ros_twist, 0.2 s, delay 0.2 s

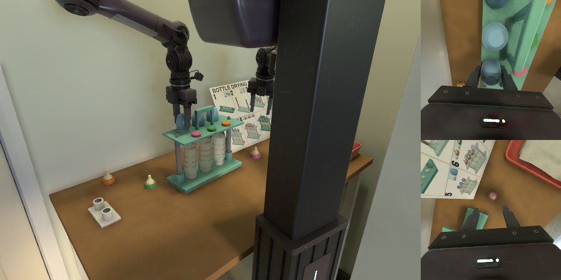R 389 -292 210, 13 -3 -99, -76 -64 -9, 53. L 402 39 220, 0 0 -100, -97 -22 0, 45. Base. Camera -421 394 556, 79 -45 -41, -50 -87 -1

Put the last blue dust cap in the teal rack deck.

right_twist: {linear: {x: 0.000, y: 0.000, z: 0.000}, angular: {x: 0.00, y: 0.00, z: 0.00}}
right_gripper: {position: 0.053}
left_twist: {linear: {x: 0.001, y: 0.003, z: -0.010}, angular: {x: 0.00, y: 0.00, z: 0.00}}
left_gripper: {position: 0.036}
cmd_vel: {linear: {x: 0.000, y: 0.000}, angular: {z: 0.00}}
